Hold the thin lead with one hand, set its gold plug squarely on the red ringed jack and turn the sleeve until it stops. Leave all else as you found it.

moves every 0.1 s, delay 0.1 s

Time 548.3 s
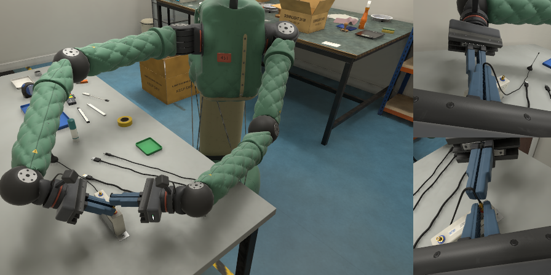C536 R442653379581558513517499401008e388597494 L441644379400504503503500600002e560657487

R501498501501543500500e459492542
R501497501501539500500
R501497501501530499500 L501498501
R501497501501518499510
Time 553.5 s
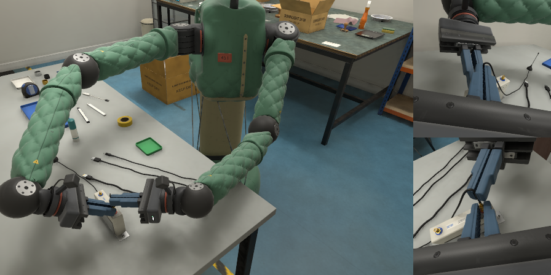C536 R442653379575557533541500409008e398598487 L441644379400504503503500600002e560657486

R500497502500519501500e481499513 L502498502
R501497501500530501500
R501497501501538501500
R499497501501543500500e454495544
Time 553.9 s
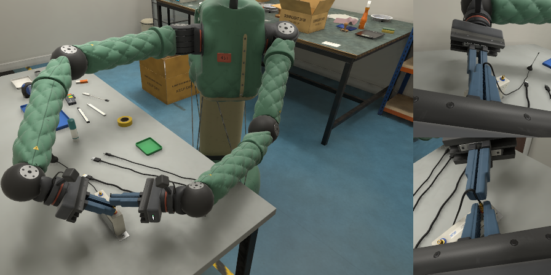C536 R442653379581558507510499401008e386595496 L441644379400504503503500600002e560657486

R500497501501542499500
R500497501501536500500e475490530 L502498501
R500497501501526500500
R501497501501514499500 L502498501
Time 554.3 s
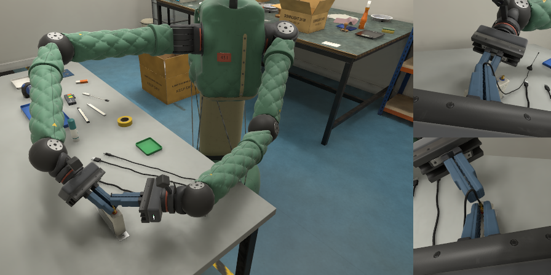C536 R442653378574558465457499410008e369591515 L442644379400505503503500600002e560656486

hold
R500497502500501500500 L500498502
hold
R500497501 L502498502
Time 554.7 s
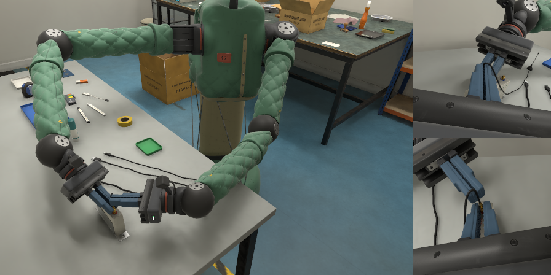C536 R442653378571557459450500413007e366589519 L441644379400504503503500600002e560656486

hold
R500497501500499500510
R500497501500497500508
R500498502500490500500 L501498502
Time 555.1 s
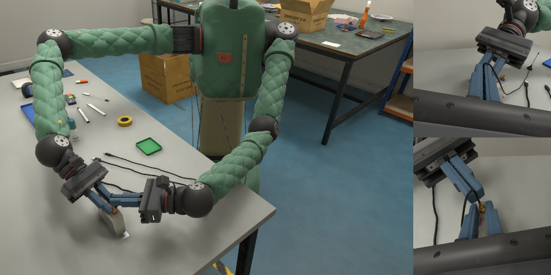C536 R442653378572557460451500413018e366589519 L442644379400504503503500600002e560656486

R501498501500477500500e523515469
R502499501500465500500
R503498500500459500500
R502499502500457500500e563520438 L502498501
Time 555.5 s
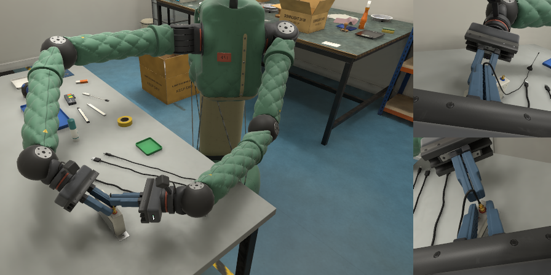C536 R442653378581557488486500401015e373592510 L442644379400504503503500600002e560656486

R502497502500458500500
R502497503500460500485
R502498503500473501500
R501497503500489500500
